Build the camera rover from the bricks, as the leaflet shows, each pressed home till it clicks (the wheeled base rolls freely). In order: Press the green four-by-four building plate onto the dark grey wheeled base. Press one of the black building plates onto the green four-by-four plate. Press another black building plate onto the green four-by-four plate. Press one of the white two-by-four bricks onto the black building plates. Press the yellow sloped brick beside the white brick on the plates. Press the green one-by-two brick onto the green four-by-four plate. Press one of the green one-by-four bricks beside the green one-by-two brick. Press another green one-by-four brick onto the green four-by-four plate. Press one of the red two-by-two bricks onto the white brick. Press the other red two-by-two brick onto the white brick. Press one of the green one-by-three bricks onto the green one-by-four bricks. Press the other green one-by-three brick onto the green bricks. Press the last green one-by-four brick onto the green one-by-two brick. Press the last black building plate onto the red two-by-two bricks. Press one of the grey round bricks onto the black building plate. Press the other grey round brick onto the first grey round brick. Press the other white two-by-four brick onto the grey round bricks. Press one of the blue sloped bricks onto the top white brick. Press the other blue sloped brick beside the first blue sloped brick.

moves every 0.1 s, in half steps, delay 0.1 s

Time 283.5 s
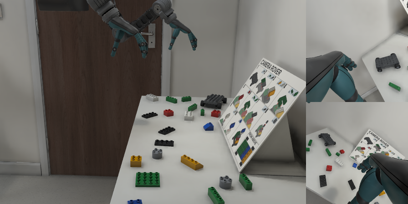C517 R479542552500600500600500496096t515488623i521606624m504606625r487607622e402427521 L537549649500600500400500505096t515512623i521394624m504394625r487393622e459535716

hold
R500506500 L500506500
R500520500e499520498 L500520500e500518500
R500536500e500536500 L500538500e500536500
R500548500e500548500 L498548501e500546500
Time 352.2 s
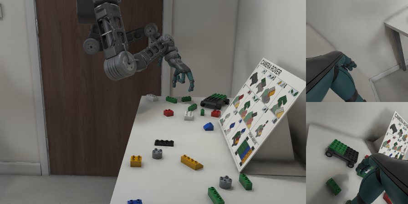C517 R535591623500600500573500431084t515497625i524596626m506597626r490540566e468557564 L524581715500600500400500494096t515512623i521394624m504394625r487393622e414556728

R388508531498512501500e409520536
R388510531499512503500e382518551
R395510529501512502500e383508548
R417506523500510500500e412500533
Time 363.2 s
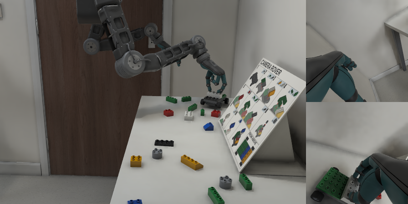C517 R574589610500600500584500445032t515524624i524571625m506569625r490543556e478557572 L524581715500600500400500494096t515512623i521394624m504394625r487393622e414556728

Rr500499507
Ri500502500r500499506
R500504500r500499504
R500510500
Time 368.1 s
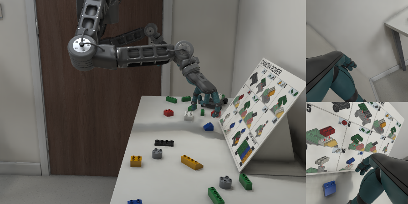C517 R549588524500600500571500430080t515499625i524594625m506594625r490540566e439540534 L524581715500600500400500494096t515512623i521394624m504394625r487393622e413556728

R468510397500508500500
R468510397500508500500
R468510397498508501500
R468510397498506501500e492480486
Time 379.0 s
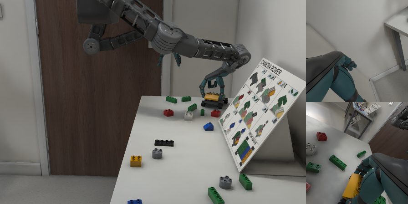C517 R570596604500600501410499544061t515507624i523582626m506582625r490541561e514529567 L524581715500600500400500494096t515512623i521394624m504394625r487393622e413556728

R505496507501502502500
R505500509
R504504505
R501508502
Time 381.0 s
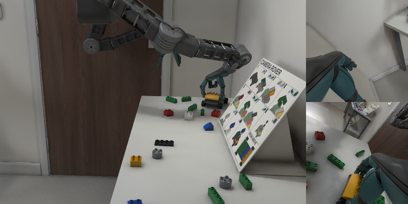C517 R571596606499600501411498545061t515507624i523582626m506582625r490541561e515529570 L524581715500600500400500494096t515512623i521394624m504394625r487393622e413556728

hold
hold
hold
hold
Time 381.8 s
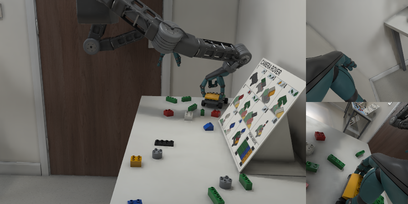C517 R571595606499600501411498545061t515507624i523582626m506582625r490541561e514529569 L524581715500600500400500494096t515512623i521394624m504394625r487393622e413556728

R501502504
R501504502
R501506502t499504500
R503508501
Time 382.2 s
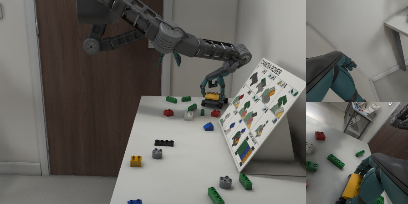C517 R571596606499600501410498545061t516507624i523582626m506582625r490541561e515529570 L524581715500600500400500494096t515512623i521394624m504394625r487393622e413556728

hold
hold
hold
R499496496
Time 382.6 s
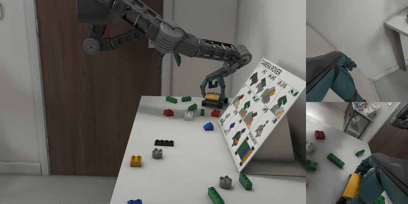C517 R571596606499600501410498544061t515507624i523582626m506582625r490541561e515529571 L524581715500600500400500494096t515512623i521394624m504394625r487393622e413556728

R499492496
R500492500
hold
R501500504
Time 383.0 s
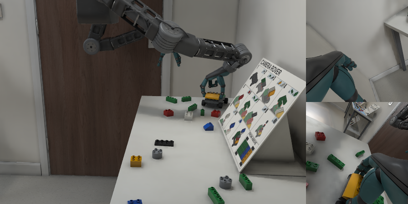C517 R571595606499600501410498544061t515507624i523582626m506582625r490541561e515529570 L524581715500600500400500494096t515512623i521394624m504394625r487393622e413556728

R501504504
R501508502
R501508502
hold
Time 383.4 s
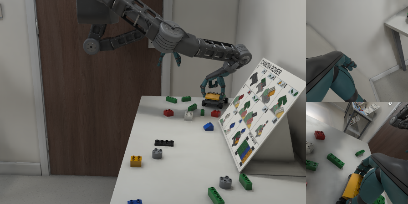C517 R571596607499600501410498544061t515507624i523582626m506582625r490541561e515529571 L524581715500600500400500494096t515512623i521394624m504394625r487393622e413556728

hold
hold
R499496496
R499492496
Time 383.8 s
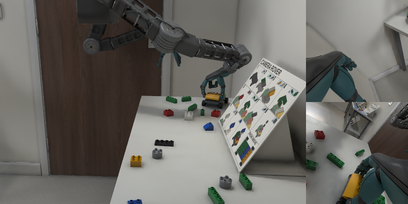C517 R571596607499600501410498544061t515507624i523582626m506582625r490541561e515529571 L524581715500600500400500494096t515512623i521394624m504394625r487393622e413556728

R500492500
hold
R504500505
R503504503
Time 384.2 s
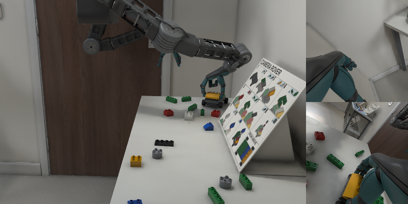C517 R571595607499600501410498544061t515507624i523582626m506582625r490541561e515529570 L524581715500600500400500494096t515512623i521394624m504394625r487393622e413556728

R501506502
R500508500
hold
hold
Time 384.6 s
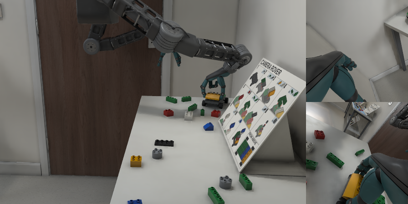C517 R572597607499600501410498544061t515507624i523582626m506582625r490541561e515529571 L524581715500600500400500494096t515512623i521394624m504394625r487393622e413556728

hold
hold
R499496498
R499492498
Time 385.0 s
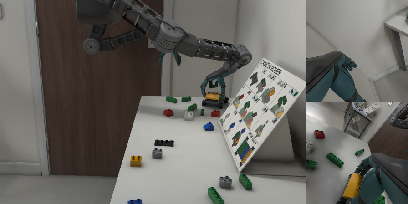C517 R572596607499600501410498544061t515507624i523582626m506582625r490541561e516529572 L524581715500600500400500494096t515512623i521394624m504394625r487393622e413556728

R500492500
hold
R501500504
R501504504
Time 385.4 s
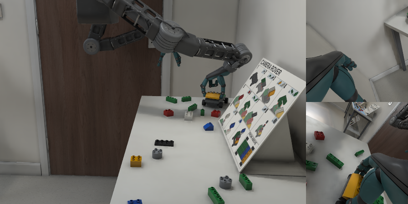C517 R571595607499600501410498544061t515507624i523582626m506582625r490541561e515528571 L524581715500600500400500494096t515512623i521394624m504394625r487393622e413556728

R503508501
R502508499
R500504500
hold
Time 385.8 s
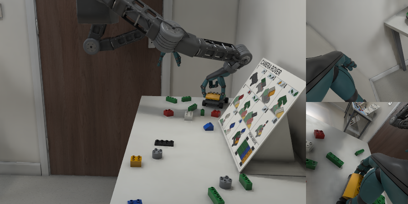C517 R572597607499600501410498544061t515507624i523582626m506582625r490541561e516528572 L524581715500600500400500494096t515512623i521394624m504394625r487393622e413556728

hold
Rt500502500i500499500m500498500
R500502500t501500500i500500501m500500501
Rt500498500i500502500m500502500
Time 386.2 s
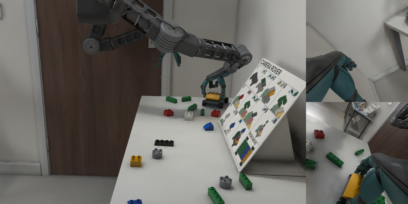C517 R572597607499600501410498544061t515506624i523583626m506582625r490541561e516528572 L524581715500600500400500494096t515512623i521394624m504394625r487393622e413556728

Rt500496500i500504500m500504500
Rt500491500i500510499m500511499r500500501
Rt500495500r500499503
Rt500498500m500506500r500499504
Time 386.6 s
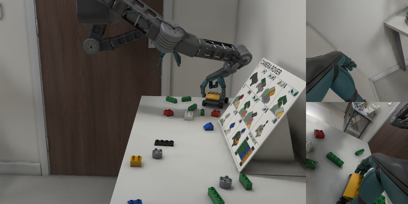C517 R572597607499600501410498544075t515500624i524590626m506590625r490541561e516528572 L524581715500600500400500494096t515512623i521394624m504394625r487393622e413556728

Rr500499504
hold
hold
R502494499
R502486499
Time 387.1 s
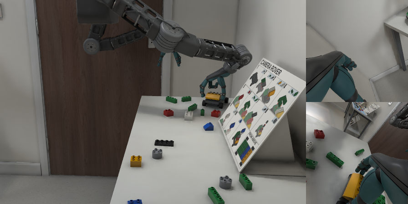C517 R572597607499600501410498544079t515500624i524593625m506594626r490540566e516528572 L524581715500600500400500494096t515512623i521394624m504394625r487393622e413556728

R500476500
R500464500499500498500
R500466500
hold
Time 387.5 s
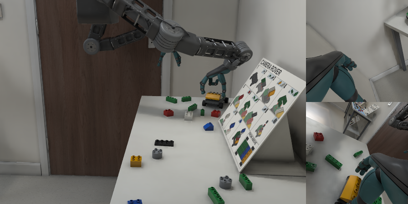C517 R572592607499600501410499544079t515500624i524593625m506594626r490540566e515528570 L524581715500600500400500494096t515512623i521394624m504394625r487393622e413556728

R500496500
hold
hold
R500498500500488500500t500512500i500487500m500488500
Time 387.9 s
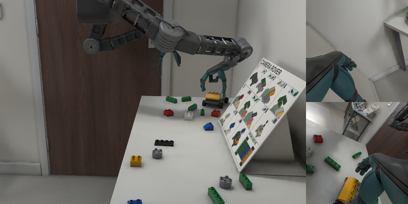C517 R572590607500600501410499544079t515500624i524593625m506594626r490540566e515528569 L524581715500600500400500494096t515512623i521394624m504394625r487393622e413556728

R502498499498476501500
R502498499498474501500t500512500i500488500m500488500
R500498500500480500500t500511500i500489500m500488500
R499504498499488498500t500510500i500495500m500495500
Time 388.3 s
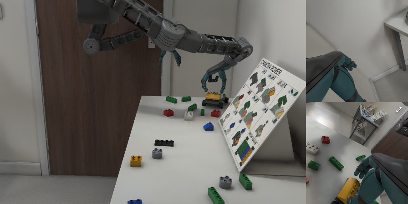C517 R572589607499600500405499531053t515512624i524579625m506580626r490540566e517526571 L524581715500600500400500494096t515512623i521394624m504394625r487393622e413556728

R499510498t500503500i500495500m500494500
R497516499t500503500
R496520500m500497499
R496520500t501513498i499493499m500493498r500500498
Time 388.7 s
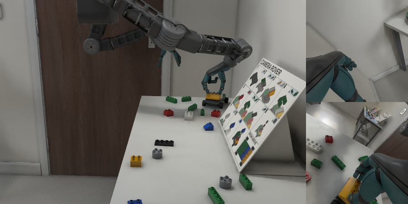C517 R572591607500600500404500527040t515519625i524573625m506573625r490540566e517526572 L524581715500600500400500494096t515512623i521394624m504394625r487393622e413556728

R493522498t502522495i499489498m500489498r500500497
R491522499t502522495i499490498m500489498
Rt501515496i500497499m500496499r500500497
Rt500508499i500503501m499500500r500500497
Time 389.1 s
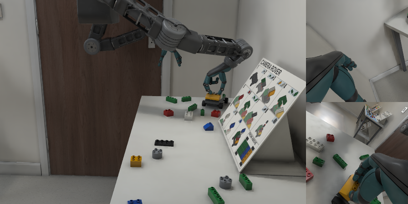C517 R573592606502600500404502528025t516524624i522562624m507566624r490540563e517527572 L525581714501600500400501494096t515512623i521394624m504394625r487393622e413556728

Rt500505499i501505501m500502500
Rt500503500i501505501m500503501r500500497
R486516503t500503500r500501498
R490508502501496504500t500513497i500497499m500499500
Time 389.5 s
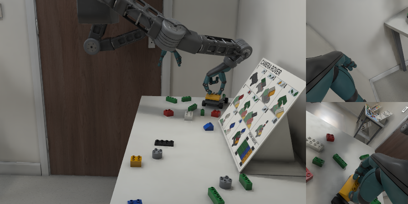C517 R573592607502600500404502528029t516523624i523568625m506566623r490540559e517527572 L525581714501600500400500494096t515512623i521394624m504394625r487393622e413556728

R494498500501494504500t501525493i499490497m500494498r500502500
R496496500500494504500t502532489i498487496m499490496r500501499
hold
R500504500t502517493i499491498m499488496r500501498
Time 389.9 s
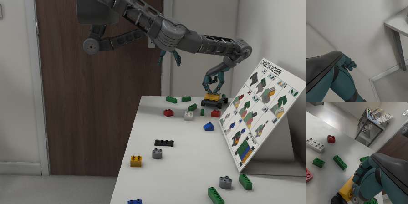C517 R572591607500600500403500524000t517547617i522557621m506559621r490542558e517526572 L524581715500600500400500494096t515512623i521394624m504394625r487393622e413556728

R497510499t501509497i499491498m500493499
R494516500t498481508i502507503m501510506r500498509
R494516500t498482507i501506503m501509505r500498508
R494514500t498483506m501511506r500498507
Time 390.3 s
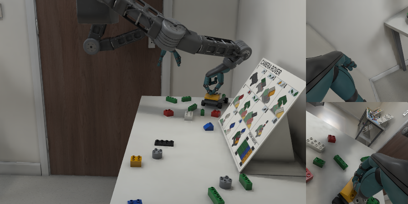C517 R572593607500600500403500524000t517545619i523560624m506553619r490541562e517527573 L524581715500600500400500494096t515512623i521394624m504394625r487393622e413556728

Rt498484506m501512507
R495516498t498481506m501514508
Rt498479506m501517509r500500501
Rt498478505m501519509
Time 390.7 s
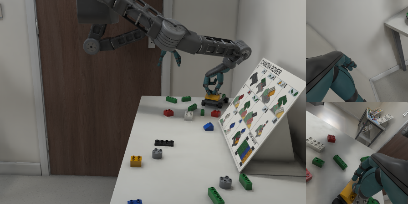C517 R571592607500600500403500524001t516542621i523563625m506554620r490540565e517527572 L524581715500600500400500494096t515512623i521394624m504394625r487393622e413556728

Rt498476505m502521509
Rt497482503m502521509
Rm502521509
Rt497483502m502523509
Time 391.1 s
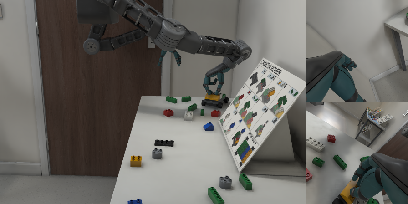C517 R571592607500600501403500524013t516532625i523563625m506557622r490540566e517527572 L525581715500600500400500494096t515512623i521394624m504394625r487393622e413556728

R497514497m502524508
R497510497m502525509
R499508498t498484501m502526508
R500502500t499491500m501510503e506492498
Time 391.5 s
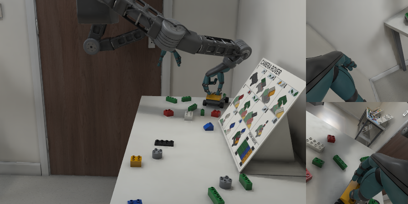C517 R571592607500600500403500524029t514523626i523563625m507571629r490540566e517527572 L524581715500600500400500494096t515512623i521394624m504394625r487393622e413556728

R500494500t501500500m499490497e506488493
R501486497t502504499m499483495e505488490
R502476499t502509499m499487496e502488489
R500476500t502509499e503488486
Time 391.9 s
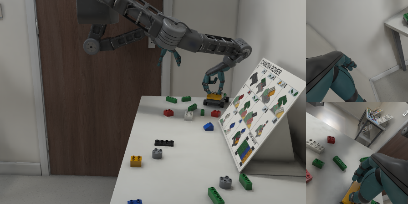C517 R571590607500600500403500524028t514522625i523563625m507567627r490540566e518525571 L524581715500600500400500494096t515512623i521394624m504394625r487393622e414556728

R501484502t501507499
Rm500499499
hold
R498500501t500501500
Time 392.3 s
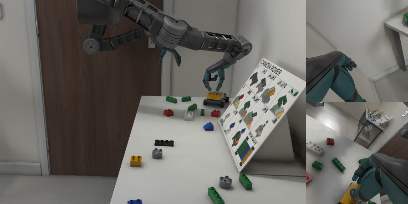C517 R572588607500600500403500524018t515530624i523563625m507563625r490540566e518523570 L524581715500600500400500494096t515512623i521394624m504394625r487393622e414556728

hold
R499500498
Rt500493500i500507500m500508500
R500496500
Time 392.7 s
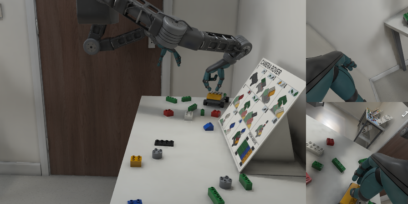C517 R571588607500600500403500524018t515531624i523563625m507563625r490540566e518524569 L524581715500600500400500494096t515512623i521394624m504394625r487393622e414556728

R500488500t500494500e503488490
R498470494e504478477
R491462482500498500500e500474460
R472490453500494500500e487476437
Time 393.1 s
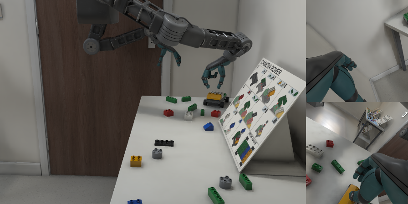C517 R571583606500600500403500524032t515524624i523570625m507571625r490540566e519521567 L524581715500600500400500494096t515512623i521394624m504394625r487393622e414556728

R453526426501490502500e469486422
R442548413501488502500e458498424
R444552419503488501500
R456542435502490499500
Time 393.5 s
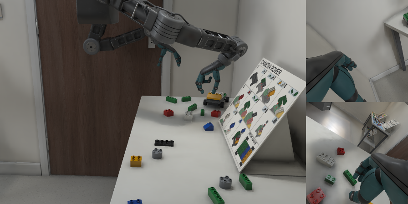C517 R561589591500600500401500517032t515524624i523570625m507571625r490540566e514518553 L524581715500600500400500494096t515512623i521394624m504394625r487393622e414556728

R470530454500492500500
R485514478
hold
R502500499
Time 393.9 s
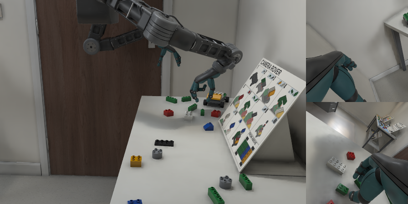C517 R556594583500600500401500512032t515524624i523570625m507571625r490540566e508519545 L524581715500600500400500494096t515512623i521394624m504394625r487393622e414556728

hold
R500506496
R499524485500502500500
R499544475500504500500
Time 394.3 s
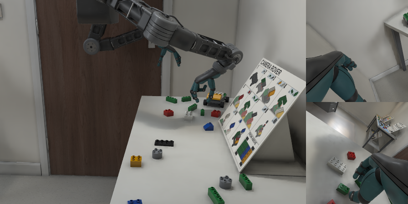C517 R556595583500600500401500512032t515524624i523570625m507571625r490540566e508519545 L524581715500600500400500494096t515512623i521394624m504394625r487393622e414556728

R499546479
R499538492
R500526500500500500500
R500518500
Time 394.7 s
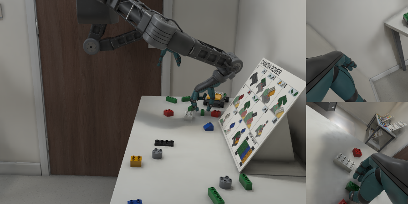C517 R556603579500600500401500514032t515524624i523570625m507571625r490540566e507522547 L524581715500600500400500494096t515512623i521394624m504394625r487393622e414556728

R500510500
hold
hold
Rt500502500i500499500m500499500
Rt500505500i500495500m500495500
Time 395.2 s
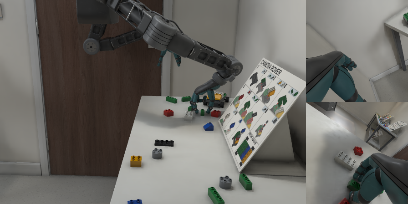C517 R556605579500600500401500514032t515524624i523570625m507571625r490540566e507523548 L524581715500600500400500494096t515512623i521394624m504394625r487393622e414556728

Rt500505500
Rt500505500i500495500m500495500
Rt500504500i500495500m500495500
Rt500504500i500495500m500495500
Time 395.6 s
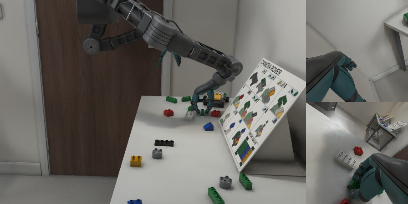C517 R556605579500600500401500514021t515529624i523564626m507565625r490540566e507523548 L524581715500600500400500494096t515512623i521394624m504394625r487393622e414556728

Rt500504500i500494500m500495500
Rt500504500i500494500m500495500
Rt500499500i500498500m500495500
Rt500504499i500498499m499499499r500500499
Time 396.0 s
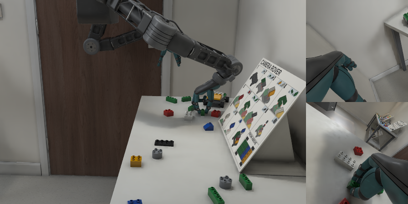C517 R556605579500600500401500514013t515532625i524559626m507560626r490540566e507523548 L524581715500600500400500494096t515512623i521394624m504394625r487393622e414556728

R500498500t500506498r500500497
R500484500t500508498i500497499m500499499
R500462500m500497499r500500497
R507444508500510500500t501506499r500501498
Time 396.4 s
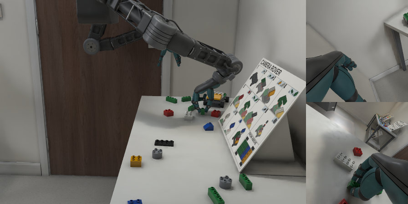C517 R556603579500600500401500514013t515532624i524559626m506560625r490540563e507523547 L524581715500600500400500494096t515512623i521394624m504394625r487393622e414556728

R515440522500524500500
R520448535500534500500
R521464539500538500500e507490502
R521476539500538500500
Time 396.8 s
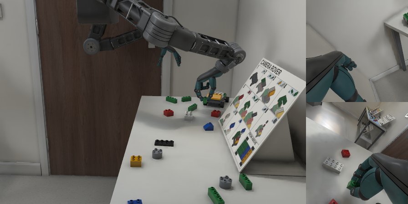C517 R559591584500600500405500532012t515532625i524559626m506560625r490541562e507520545 L524581715500600500400500494096t515512623i521394624m504394625r487393622e413556728

R520482537500538500500r500500499
R519486538500540500500
R519488538500540500500
R520490537500538500500
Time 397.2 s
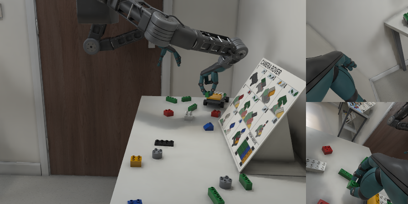C517 R563588592500600500418500557012t515532625i524559626m506560625r490541561e508520546 L524581715500600500400500494096t515512623i521394624m504394625r487393622e413556728

R521490539500538500500
R521494539500538500500
R520496537502538499500
R520498537501538497500
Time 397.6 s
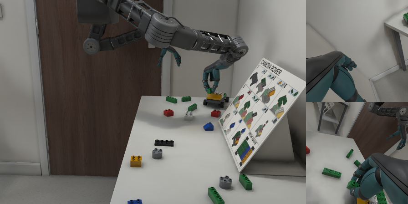C517 R568586600499600500437500577012t515532625i524559626m506560625r490541561e508521547 L524581715500600500400500494096t515512623i521394624m504394625r487393622e413556728

R519498540499538498500
R519500540500538500500e500502500
R521500539500538500500
R522500536499538498500
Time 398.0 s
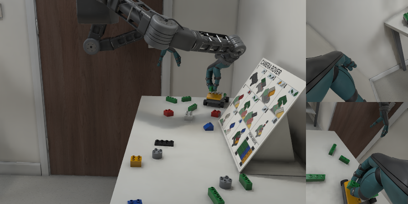C517 R572586609499600500461500592012t515532625i524559626m506560625r490541561e508522548 L524581715500600500400500494096t515512623i521394624m504394625r487393622e413556728

R520500537499538498500
R519500538502538499500
R520500537502538499500
R520502537499540498500
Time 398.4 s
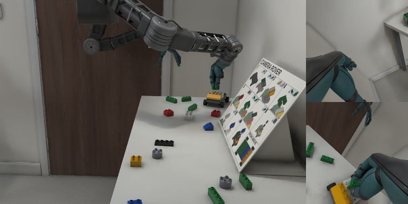C517 R576586616500600500487500599012t515532625i524559626m506560625r490541561e508523548 L524581715500600500400500494096t515512623i521394624m504394625r487393622e414556728

R521500539499540498500
R519500540499538498500
R521502539500538500500
R520504537500538500500
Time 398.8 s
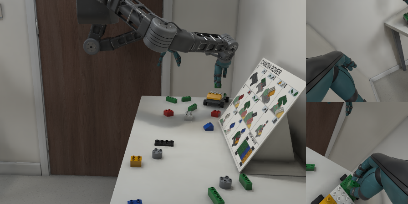C517 R580586625500600500516500599012t515532625i524559626m506560625r490541561e507525550 L524581715500600500400500494096t515512623i521394624m504394625r487393622e414556728

R520506537499538498500
R517506534499534498500
R514506527501526497500e506500511
R509504514500516500500
